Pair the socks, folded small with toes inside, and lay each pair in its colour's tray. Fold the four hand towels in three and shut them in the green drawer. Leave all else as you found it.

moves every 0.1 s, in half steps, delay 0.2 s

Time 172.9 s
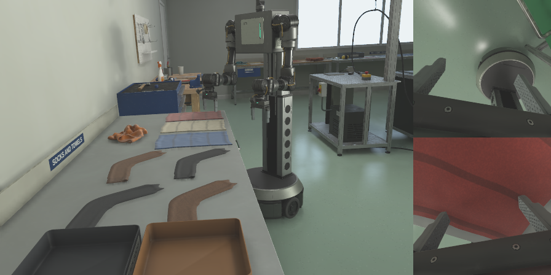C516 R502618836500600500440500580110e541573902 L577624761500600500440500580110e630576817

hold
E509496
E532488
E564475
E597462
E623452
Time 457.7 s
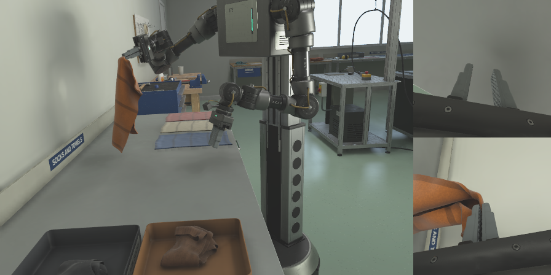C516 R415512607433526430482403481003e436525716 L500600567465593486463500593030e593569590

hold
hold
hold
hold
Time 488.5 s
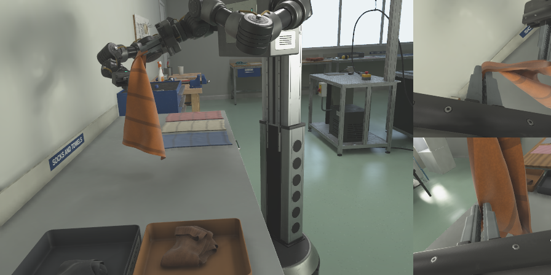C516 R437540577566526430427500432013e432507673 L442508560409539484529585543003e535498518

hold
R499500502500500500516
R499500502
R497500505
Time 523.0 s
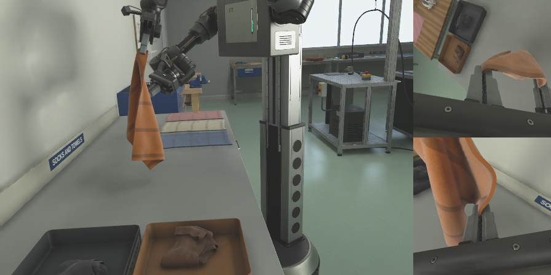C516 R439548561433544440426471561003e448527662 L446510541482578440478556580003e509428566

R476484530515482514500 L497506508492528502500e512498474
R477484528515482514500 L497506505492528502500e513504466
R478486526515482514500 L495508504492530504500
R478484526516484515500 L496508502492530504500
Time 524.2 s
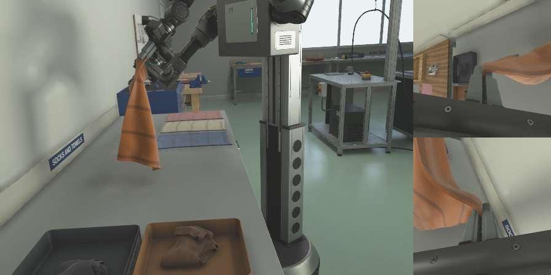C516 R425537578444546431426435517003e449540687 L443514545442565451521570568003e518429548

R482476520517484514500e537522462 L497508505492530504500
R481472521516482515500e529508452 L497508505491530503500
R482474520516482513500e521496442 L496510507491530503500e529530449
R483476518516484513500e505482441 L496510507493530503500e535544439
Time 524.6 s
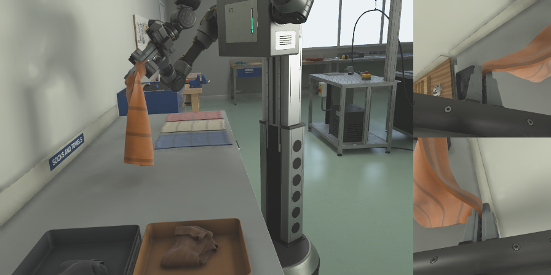C516 R421532582447548430432426501003e456546683 L442516546431561461532574558003e523433539

R483472515516484515500e470458461 L497510505493530503500e539542442
R482468512516482515500e416424512 L498510503492530504500
R481470514517482514500e390402543 L497510508492530504500
R481472518517482514500e398398553 L498508511492530504500
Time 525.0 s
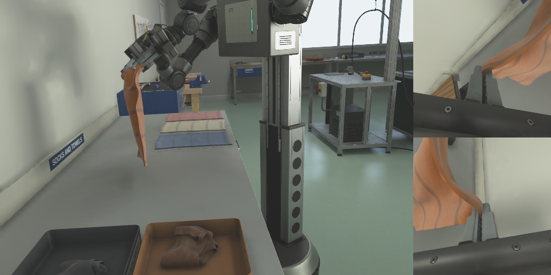C516 R418526586450550429441420485003e456543673 L441518547423557473542578546003e529440528

R485474519517482511500e425412541 L498508511491528503500
R492482512510488507500e456442526 L499504504493518503500
R498492503 L502502501499508502500
L501502498
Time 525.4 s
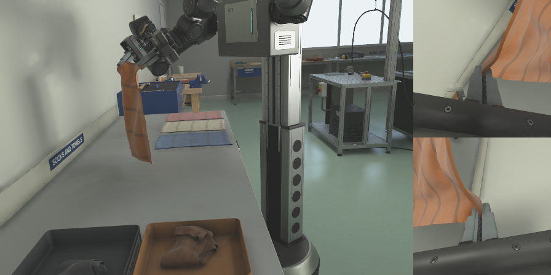C516 R415521588453553429451418471003e438525682 L441519548418554484547581534003e536445520

hold
hold
hold
R500500500502500501500
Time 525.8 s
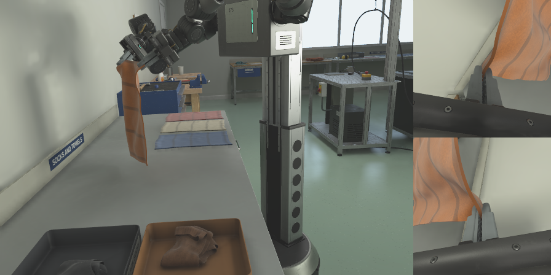C516 R414520589454554429452418469003e435522683 L441520548417554487548582532003e537447519

L502498501
hold
hold
hold
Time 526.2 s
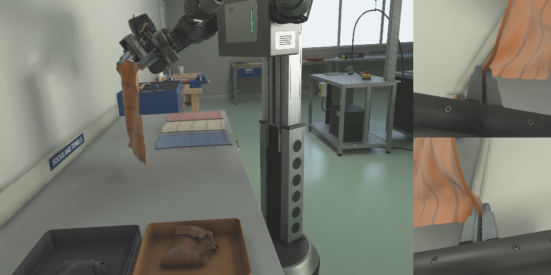C516 R414520589454554429452418469003e435521683 L441520548417554487548582532003e537447519

hold
hold
hold
hold
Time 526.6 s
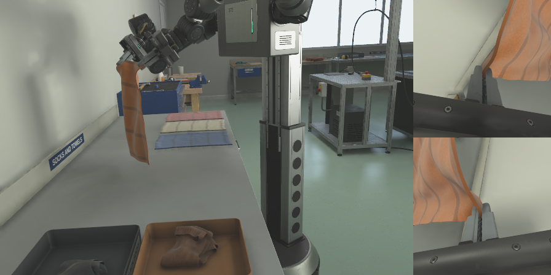C516 R414520589454554429452418469003e435521683 L441520548417554487548582532003e537446519

hold
hold
hold
hold
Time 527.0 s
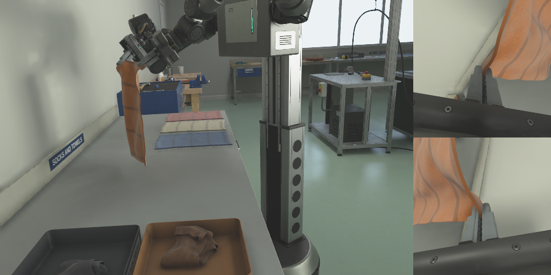C516 R414520589454554429452418469003e435521683 L441520548417554487548582532003e537446519

hold
hold
hold
hold
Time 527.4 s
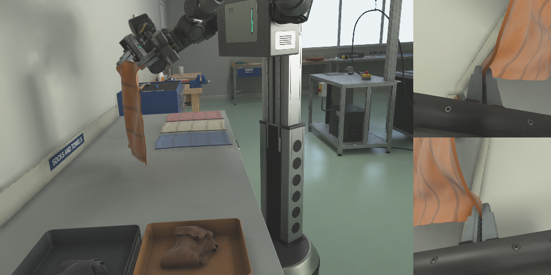C516 R414520589454554429452418469003e435521683 L441520548417554487548582532003e537446519

hold
hold
hold
hold
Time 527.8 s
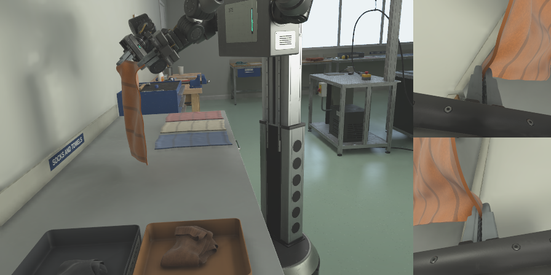C516 R414520589454554429452418469003e435521683 L441520548417554487548582532003e537446519

hold
hold
hold
hold
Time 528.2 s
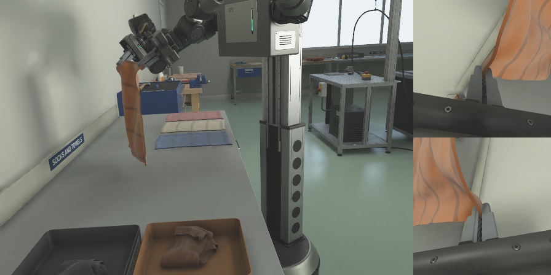C516 R414520589454554429452418469003e435521683 L441520548417554487548582532003e537446519

hold
hold
R508516505504502498500e494492506 L509518504498498496500
R516534508507506497500e487482513 L518536505498494492500e486518503
R521544512509506497500e480472516 L524544507498492489500e485530497
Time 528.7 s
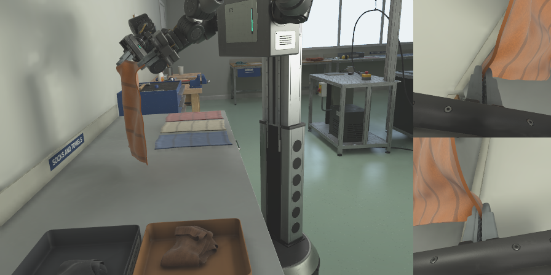C516 R414520589454554429452418469003e435521683 L441520548417554486548582532003e537446519

R523544513511506495500e478462512 L524542507498492489500
R524542514511506495500e476452508 L528544509499492487500
R525542516511508495500e474444502 L529544510499492487500
R526542519512508496500e474438495 L531542511498492489500
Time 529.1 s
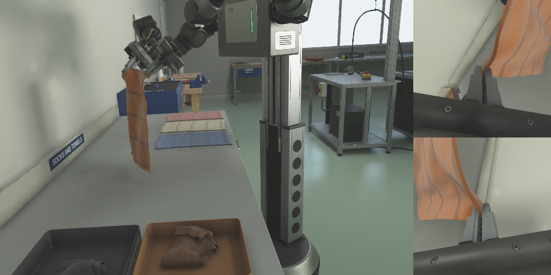C516 R419529591452559435448421466003e432517686 L446529550422559482552579534003e535451519

R528540519512506496500e478436490 L532542514498494489500
R530540520512504493500e484440487 L534540513500494488500
R535542520510504492500e485442486 L538542515503496488500
R538542523511504491500e490446479 L540542519504496486500
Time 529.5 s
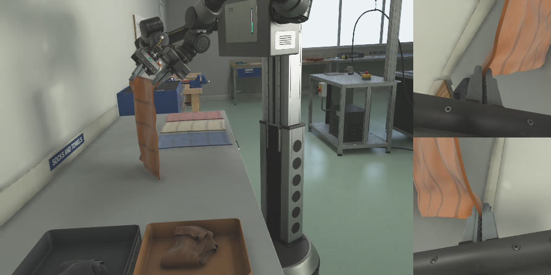C516 R423536594451564441445425464003e427505686 L451536552427564478555575536003e529452523

R540540524511504491500e492450476 L542540520504496486500
R541538525511502491500e499456473 L543538521503496488500
R542538527511502491500e503462471 L544538524503496488500
R542538527511504491500e503464466 L542540523504498486500
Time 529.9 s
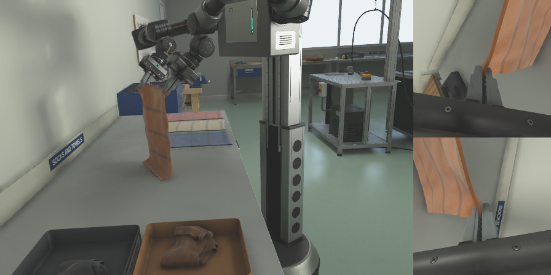C516 R432546599453571448439431460003e425494682 L460546556434572477561568540003e525454526

R538538525511504491500e505470467 L541540522504498486500
R537538524511502491500e506476473 L540538524504498486500
R537538524510500488500e504480483 L537538524506498487500
R537538524509500487500e502484489 L535538523509500487500e499534494
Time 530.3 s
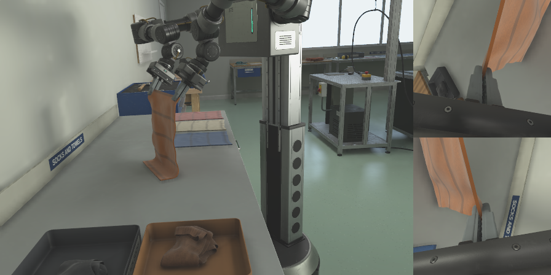C516 R440554604457578454434438457003e426488676 L469554560441578478566562543003e521457528

R535536523509500487500e502486489 L535538523509500487500e508548484
R535536523509500487500e502486489 L535536523509500487500
R536536521509500487500e502490489 L535536520509500487500
R535536520509500487500e503490488 L533536522509500487500
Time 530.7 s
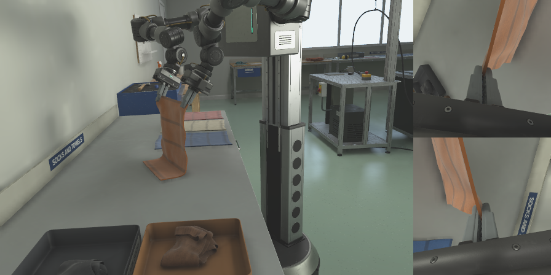C516 R447561609463584459429446454003e426484673 L476561565449584482571553546003e520463528

R533536522509498487500e502488489 L533536522509500487500
R532536524509500487500 L535536523509500487500
R534534525509500487500 L533536522508500488500
R535536523509500487500 L533536522508500488500
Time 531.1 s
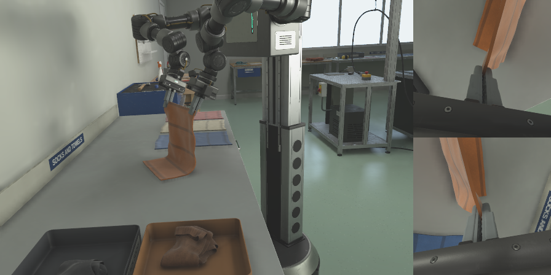C516 R453568613470588463426454451003e427482670 L482568569456589487575545549003e520469528

R535536523509500487500 L533536522509500487500
R533536522508500488500 L535534523509500487500
R535534523508500488500 L535534523509500487500
R535534523509500487500 L537534524509500487500
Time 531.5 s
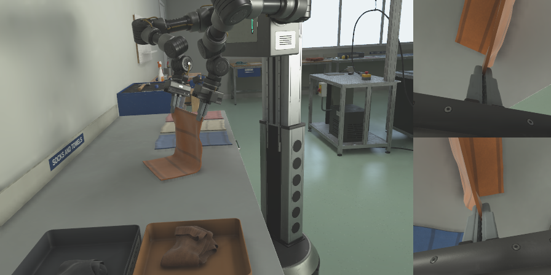C516 R461576618479593470421466449003e428487670 L489576574464593492579534551003e519475528

R537534524509500487500 L537536524509500487500
R537534524509500487500 L535536523508500488500
R537534524508500488500e502526504 L535534523508500488500
R535534523509500487500 L538534523509500487500
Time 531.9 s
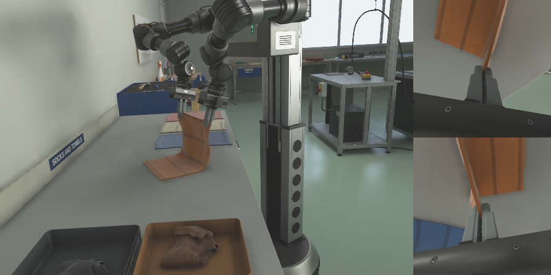C516 R468583623487596475419475447003e428493671 L497583579473596498581524553003e520481528

R535534523509500487500e506538513 L538534523509500487500e503528502
R537534524509500487500 L535534523509500487500e503528502
R536534526508500488500 L537534524508500488500
R536534526508500488500 L537532524509500489500e518546498
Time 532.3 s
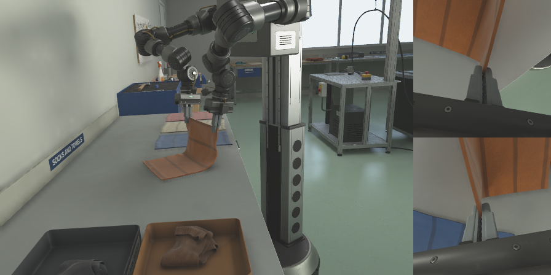C516 R475590627496598481417486446003e430499672 L504591583481598503583514554003e521488528

R535532523508500488500 L535530523509500489500e524550492
R523520513505500492500 L522520514505500492500e516534494
R508506505 Le507518500
hold
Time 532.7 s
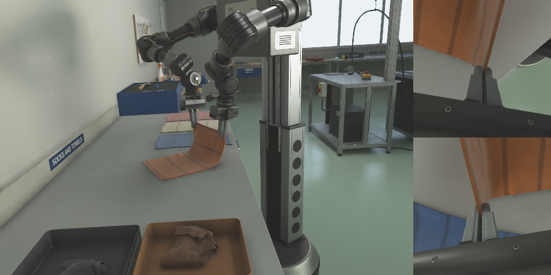C516 R482597632504599486416495445003e431507674 L511597588489599509584504555003e523496528

hold
hold
hold
hold
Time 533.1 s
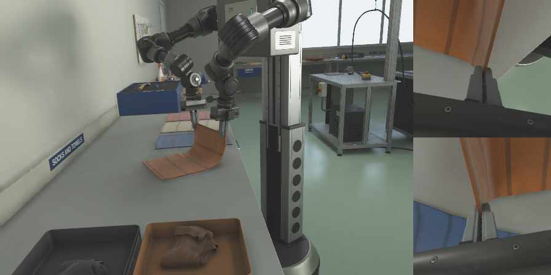C516 R483597632504599486416496445003e431507674 L511597588490599509584504554003e524499527

R495502497503502495500 L488502492503502495500
R488506492507504490500 L475504484504504491500
R483508489509506489500 L467506478506506487500
R484508487509508489500 L465508480506506487500
R484508487508508491500 L468508479505506489500
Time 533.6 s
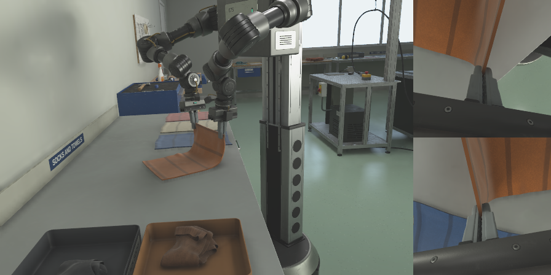C516 R482598632506599488416499446003e431507675 L510598587492599510584501554003e525498527

R484510487508508491500 L470510480505508489500
R483512489508506491500 L471510483505508489500e484494513
R483512489508506488500 L472512484505506489500e479492517
R479514488508504488500 L472514484503504488500e481500518
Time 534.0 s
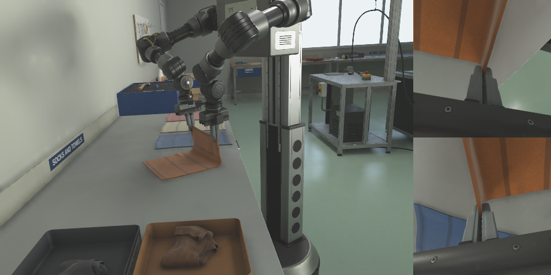C516 R478600629513599494413509451003e431507675 L503600583502599514587491549003e524497527

R477516487508502488500 L474516485503502488500e482508520
R477518487508500491500 L476518486503500488500
R477520487508500491500 L477522485503500488500
R474524488508500491500 L477524485503502488500
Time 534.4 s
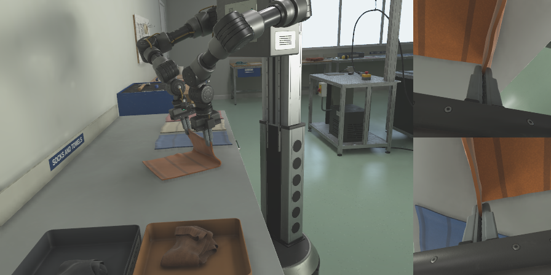C516 R474603627521598499413518454003e431508674 L497603579511598517587482546003e520496530

R474526488507500490500 L477524487503502488500
R475528491507500490500 L476526489503500488500
R475528491509500489500 L478528490503500488500
R477528487508500491500 L479530488503500488500
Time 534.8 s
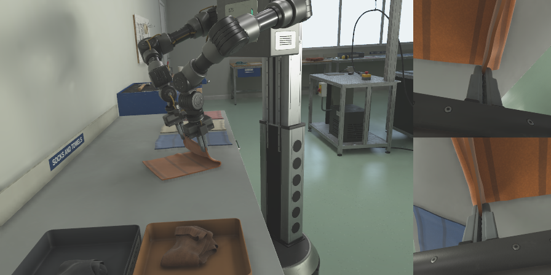C516 R469607624528596505415527455003e433509671 L492607576520596519585473545003e516499536

R477528487507498493500 L480532487504502491500
R479532488505498492500 L480534487504502491500e481542557
R481536490505500492500 L479536488502500489500
R481538490505500492500 L481538490502500489500
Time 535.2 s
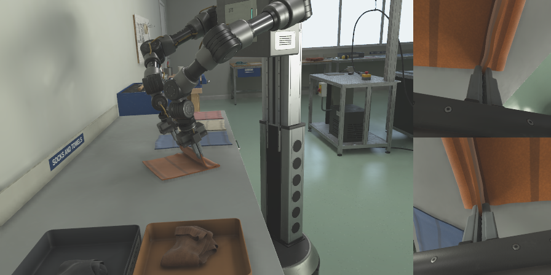C516 R464613622534594510417535457003e437512664 L487613574528594522583465544003e512505545

R482538491506500494500 L482536491501500491500e482560603
R487524494505500496500 L487522494501500496500
R495508497501500498500 L494508498
hold
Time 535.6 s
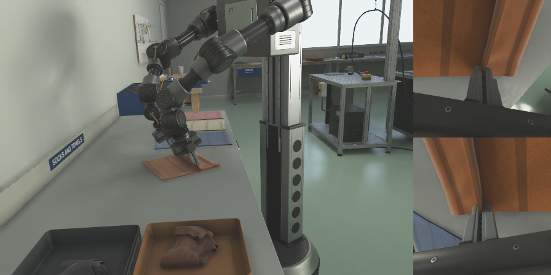C516 R460621620540591514419542458003e446517655 L483621572534591524580458542003e508516562

R502500501
hold
hold
hold
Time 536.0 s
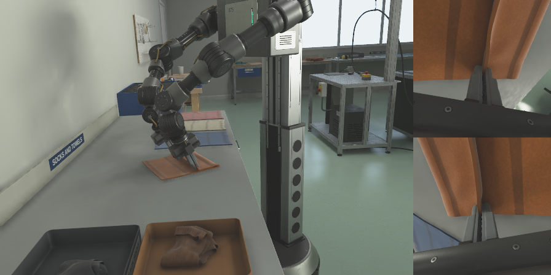C516 R459622619540590514420542458003e447518653 L483622572535591524580458543003e507518567

L501500498
hold
hold
hold
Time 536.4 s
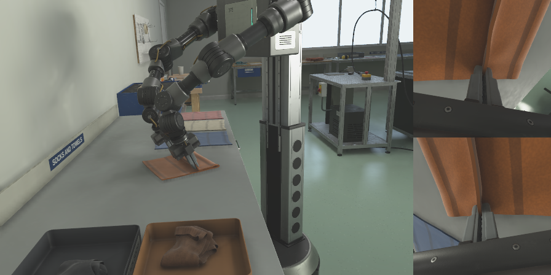C516 R459622619540590514420542458003e447518653 L483622572535591524580458543003e507518567

R500500500500500500510 L500500500501500498510
R500498500500500500512 L500500500501502498512
R498496499 L500498500
R497496498502500501509 L498496499500500500508
R497496498 L497496498
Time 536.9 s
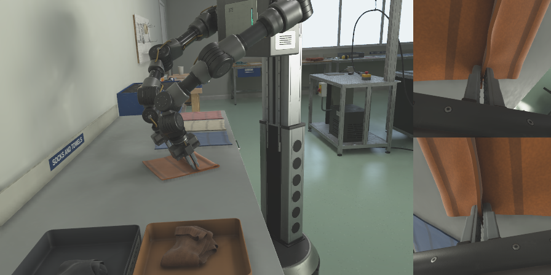C516 R459622619540591514420542458013e447518654 L482622571535590524580457542014e507519568

R493492496 L494494498499502502500
R482484491498500506500 L484486495496502507500
R469474482494498513500 L472476489492502512500
R454466475492498519500 L458464480490500515500
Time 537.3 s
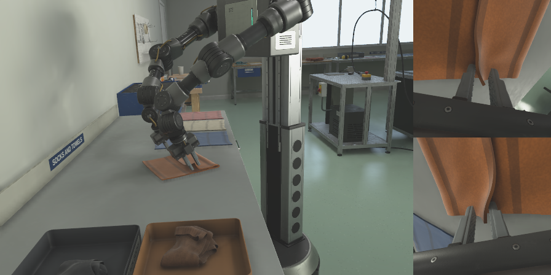C516 R459621619540591515419542458022e448517653 L482621571535590524580458542022e507518568

R449460469492498519503 L452458478489500517500
R447462468492500519500 L449460476488500518500
R450466470492500519500 L450466477488500518500
R452470471492500519500 L449470479489500517500
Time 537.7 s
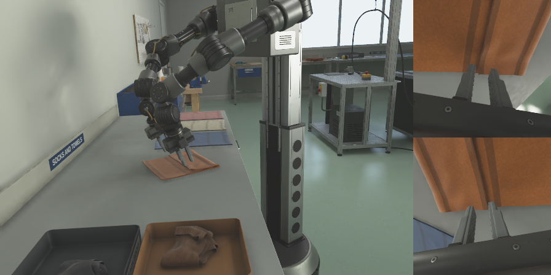C516 R450615614529595511416531456022e444511653 L474615568526595518584468544022e506511561

R450470470492500519500 L449470479489500517500
R452472471494500520500 L448472478488500518500
R450472470493500522500e494468491 L446474476488500518500
R453476469491500521500 L446476476489502517500
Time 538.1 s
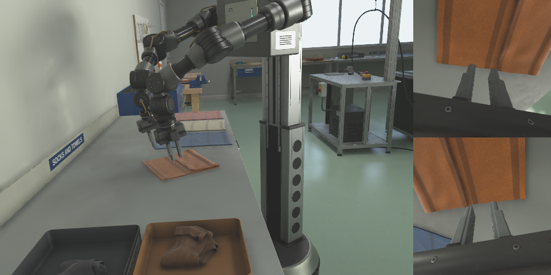C516 R440608608516598506413517455025e441505653 L464608563515598510587483545022e505504557

R454478472492498519500 L448476478489502517500
R471486483 L467486485492500512500
R486494493498500506500 L486494496
R498498499 L498500499
